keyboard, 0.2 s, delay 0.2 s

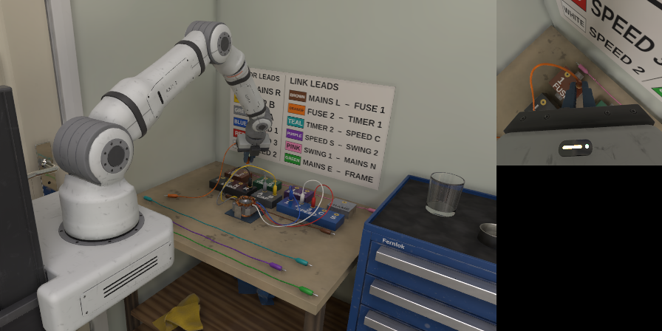R 19 515 1385, -14 83 54, 97 1 23, 11. Base. Camera 602, 1 36 93, 100 -3 0

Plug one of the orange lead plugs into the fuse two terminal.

> a3 f6 s1 i1 x11
